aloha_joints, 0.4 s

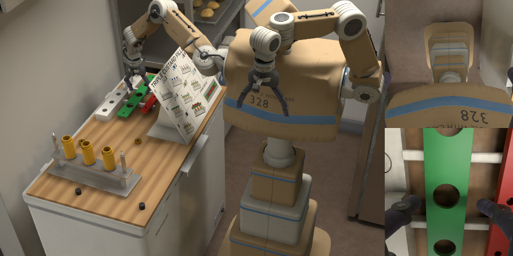R joints 53 132 -125 81 -28 30 -39, -167 -696 67, -4 -2 -100, 2 100 -2, 62, tips 0 -40 146, 0 39 146. L joints 167 -14 -126 77 -28 83 -63, 283 -10 434, 0 0 -100, 0 -100 0, 126, tips 0 75 146, 0 -74 147. Torso joints 542. Base. Camera 1533 293 1390, -72 -31 -63, -36 93 -5
[2.914, -0.238, -2.204, 1.342, -0.490, 1.455, -1.100, 1.00, 0.000, 0.075, 0.146, 0.000, -0.074, 0.147, 0.929, 2.297, -2.190, 1.411, -0.486, 0.523, -0.681, 0.49, 0.000, -0.040, 0.146, 0.000, 0.039, 0.146, 0.542, 0.000, 0.000, 0.000]

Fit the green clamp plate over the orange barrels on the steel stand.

[2.915, -0.238, -2.204, 1.342, -0.490, 1.455, -1.100, 1.00, 0.000, 0.075, 0.146, 0.000, -0.074, 0.147, 0.950, 2.285, -2.212, 1.347, -0.477, 0.595, -0.702, 0.50, 0.000, -0.040, 0.146, 0.000, 0.040, 0.147, 0.542, 0.000, 0.000, 0.000]
